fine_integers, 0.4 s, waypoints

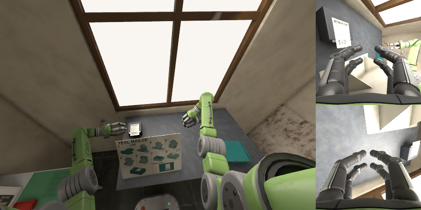R 547 -294 211, -6 36 -93, 12 93 35, 8, tips 19 -12 147, 18 12 146, -18 11 147, -18 -11 147. L 566 175 226, 31 -85 -43, -9 -48 87, 27, tips 18 22 146, 18 -22 147, -18 -22 147, -18 22 147. Base. Camera 115 -11 887, 70 -10 -71, -14 -99 0
54727,-29369,21095,-1610,-30090,-5494,770,1861,-1199,14681,1842,1171,14640,-1842,1145,14665,-1842,-1107,14653,56639,17514,22602,20316,1001,3872,2741,1822,2158,14629,1842,-2183,14671,-1842,-2151,14676,-1842,2182,14661,0,0,0

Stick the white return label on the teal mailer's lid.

54708,-29412,21076,-1609,-30085,-5491,753,1860,-1207,14659,1842,1182,14636,-1842,1186,14687,-1842,-1142,14666,55775,16651,10135,17672,5725,4367,2723,1824,2172,14631,1842,-2160,14681,-1842,-2184,14686,-1842,2214,14669,4,-18,-1
